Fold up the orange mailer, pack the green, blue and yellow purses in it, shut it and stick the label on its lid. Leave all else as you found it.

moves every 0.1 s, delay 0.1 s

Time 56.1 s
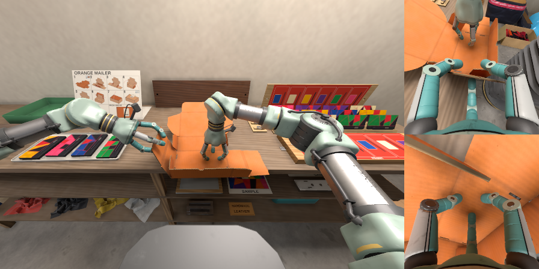C537 R512609355499600500500500400042t500471647i525514646m474516647e575554322 L464579344583555511542451424041t500528646i524487646m473486647e369552282 E500537

Rm498503503 L537493506m505501499
Rt500499501 L506497504m509501498
Rm498502503 L473501502i498497500m513502497
L448504502i498496500m515503497
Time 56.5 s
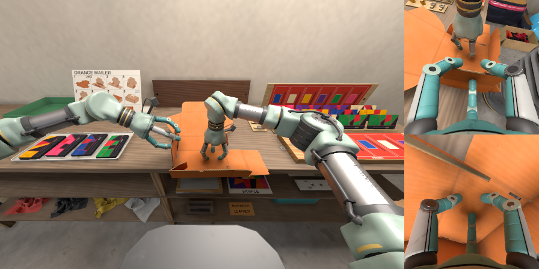C537 R512608355499600500500500400042t500471647i525514647m474516647e575553322 L474576346583556511542452423045t500528646i526488646m469484648e376549291 E500537

L433508501m512504497
Ri506504503 L429512501i498496500
Rm499501502 L429515501i499499500m503502499
Rt500499500 L443514501i500501500m496500501
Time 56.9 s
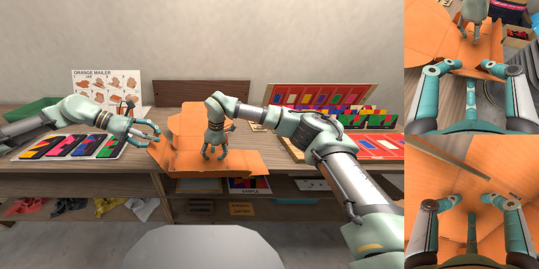C537 R512608355499600500500501400042t500471647i525514647m475516647e575553322 L453579346583554511542451424036t500528646i523484646m482487645e369552282 E500537

Rt500499500 L464509500i501502500m494499502
Rt500500499i505504503m499500502
hold
Rt500501500m500500502 Lm498499500
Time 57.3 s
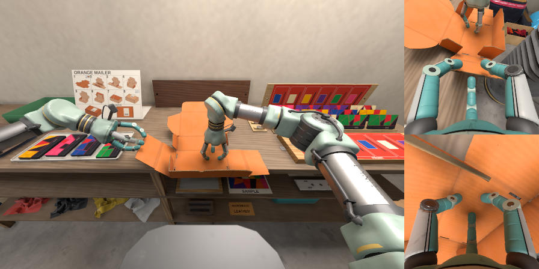C537 R512608355499600500501500400042t500471647i525513647m475515647e575553322 L441582346583554511542451424039t500528646i524486646m477487647e365555275 E500537

hold
Rt500497500i509507502m497502501 L502496501499500500500
Rt500496500m496502501 L504479502494499503500e506485510
Ri510508502 L508459504489497507500e511471516
Rt500495501i510508503m495502502 L522445505485495510500
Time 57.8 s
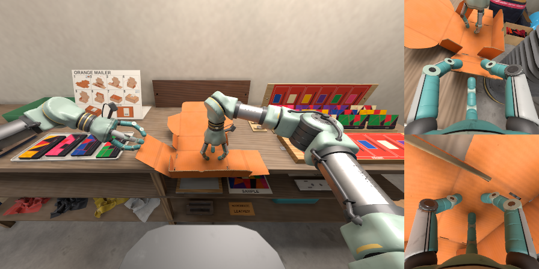C537 R512608355499600500501500400042t500471646i525514646m474515646e575554322 L442579347583556510543449425040t500528646i524486646m476486646e366554276 E500537

Ri510509503 L536446505484492513500
Rt500494501m494502502 L548466504482483513500
Rt500494501i511510503 L553488503482472513500
Rm494502503 L554505501482464512500
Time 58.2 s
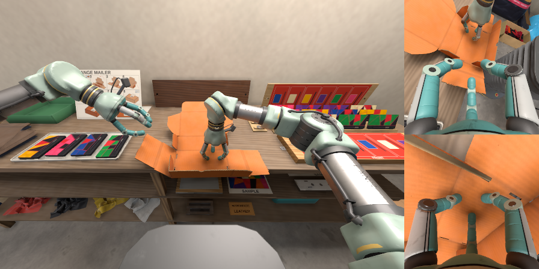C537 R512608355499600500501500400044t500470646i525514645m474516646e575553322 L452564348573568507558444442040t500528646i524486646m476486646e372541285 E500537

Rt500494502i512510504m494502503 L554512500482460511500
Rt500494502i513510504m493502503 L554513500482460511500
Rt500494502i513511504 L554514500482459511500
Rt500494502i513510504 L552516501483459510500e551463531
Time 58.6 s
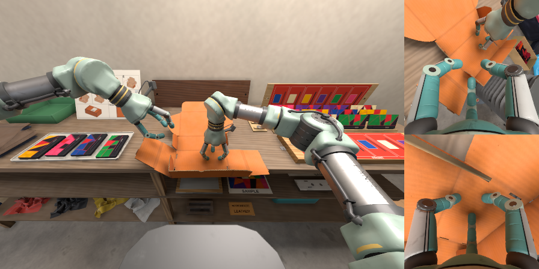C537 R512608355499600501501501400045t500469646i526515645m474516646e575553322 L469569349557580520582446484040t500528646i524486646m476486646e380532292 E500537

Ri513510504m492503504 L547519501484458508500
Rt500494502 L538525501486456505500
Rt500494502m492503504 L530530500489455501500
Ri512509504 L524534500491454499500
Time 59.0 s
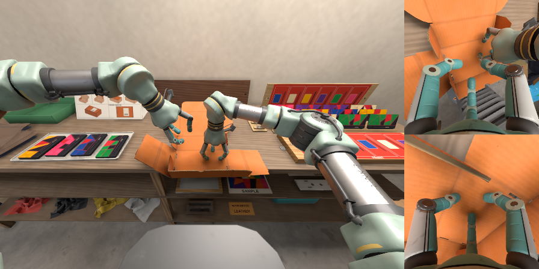C537 R512608355500600501501501400048t500468647i529517646m473516646e574553322 L483576349537589528583455533040t500528646i524486646m476486646e396521301 E500537

Ri511508504m491503503 L521535500492454498500
Ri510508504 L521535500492454498500
L520538500493457498500
Rt500497501i508507503 L515547500495469499500
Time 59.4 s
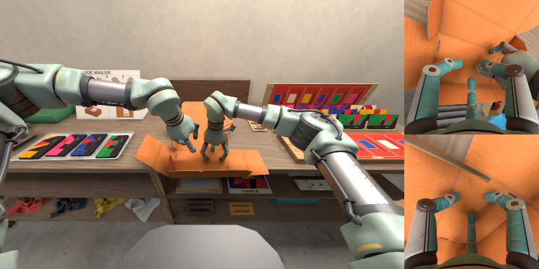C537 R512608355500600500501500400051t500466647i530518647m473515647e574553322 L489587349522591535554459573040t500528646i524486646m476486646e409520308 E500537

R503512499i508506503 L508556500
R504495501499499500500t500498501i507505503m491504503 L502551500499493500500
R506474502 L500537500
R513455498t500499500i506503502 L500523500
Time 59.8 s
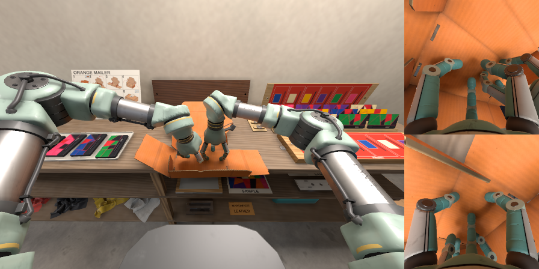C537 R512607355501600499501499400056t500465648i532521649m470517648e573552321 L491604349515592536537461584040t500528646i524486646m476486646e417527314 E500537

R520441490501499501500t500503499i497497499m500500499 L500516498
R526442481501501502500i493494497m506497497 L500511496e502506503
R528450478500505505500t500503499i493494497m507497497 Li500498501
R527467475498513512500i495496498 Li500496502m499496502
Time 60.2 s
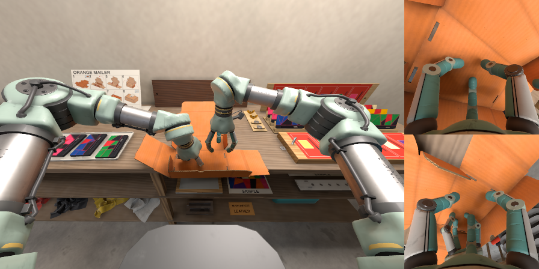C537 R519590352499600500502500400054t500467647i531519648m469517648e579542319 L491608349515592537537460584037t500528646i525490645m477490645e417531315 E500537

R525482473496522519500 Lm498494503
R524494469495528524500 Li500494502m498493503
R523497467495531527500e560554472 Li500493503m498492503
R522498466495531527500 Lm497491504
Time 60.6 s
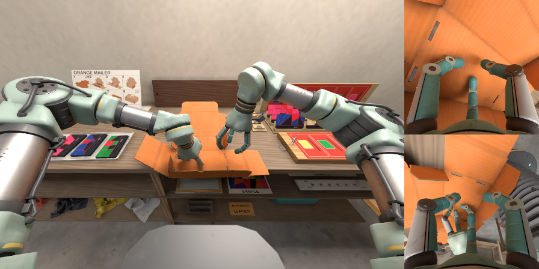C537 R526584343479598499478495402049t500468647i528516647m472516647e595545313 L491608349515592536537461584037t500528646i525490645m477490645e418530315 E500537

R521498466495531527500 Li499492503m497491504
R521498467495531527500 Li499491503m496490504
R520499466495531527500 Lm496489504
R518499462496528524500 Li498490503m495489504
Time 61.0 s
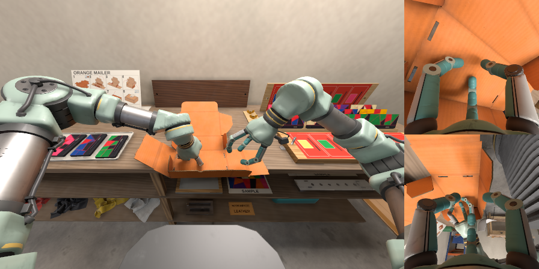C537 R532583332451587508450479416049t500468647i528516647m472516647e614563301 L491607349515592537537460584038t500528646i525489646m478489646e417530315 E500537

R515500457496523520500 Li498490503
R510502448497515513500 Li498489502m494489503
R505504444 Li498489502m494488503
R501504457 Li498489502
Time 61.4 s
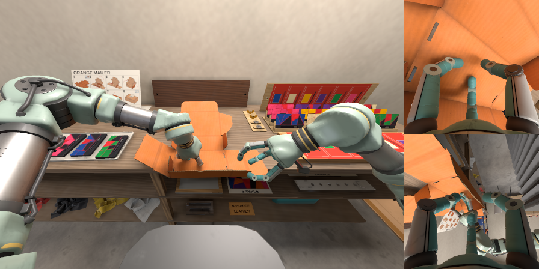C537 R536583318436575519437464431049t500468647i528516647m472516647e627575283 L491607350515592537537460584038t500528646i525488647m478488646e417530316 E500537

Li498489502m493488503
R499500492 Li498489502m493488503
Li498488502
Li498488502m492487503
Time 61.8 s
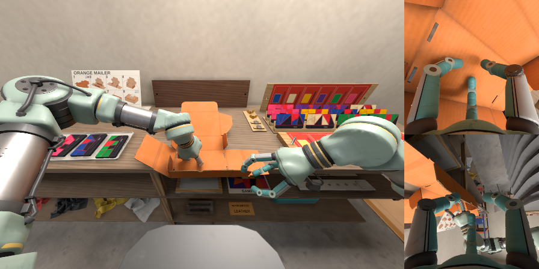C537 R537584310436574519437463432049t500468647i528516647m472516647e631575277 L491607350515592537537460584038t500528646i525487647m477487646e417530316 E500537

hold
R500511500
R500532499 Li498488501
R500549506 Lm492487503
R500552520
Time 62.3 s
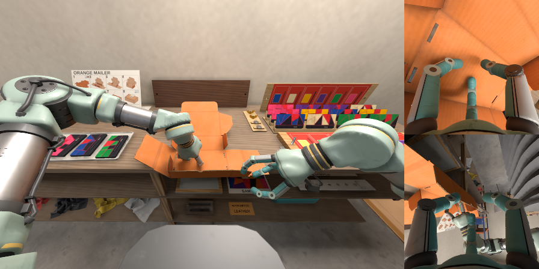C537 R537587309436574519437463432049t500468647i528516647m472516647e632577275 L491607350515592537537460584039t500528646i524487647m477487646e418530315 E500537

R500541531502498499500 Li498487501
R500525534504495497500 Li498487502m491487504
R500512528508490496500
R500504519511486494500 Lm490487504
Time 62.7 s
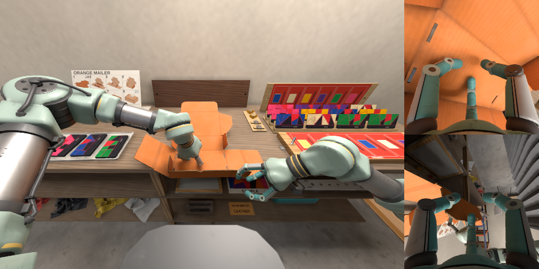C537 R537602317436574518438464430049t500468647i528516647m472516647e630584273 L491607350515592537537460584039t500528646i525486646m477486646e417530315 E500537

R501502512513483493500
R501502509514482493500
R501502508514482493500 Li498487502m490487504
R501502508514481493500
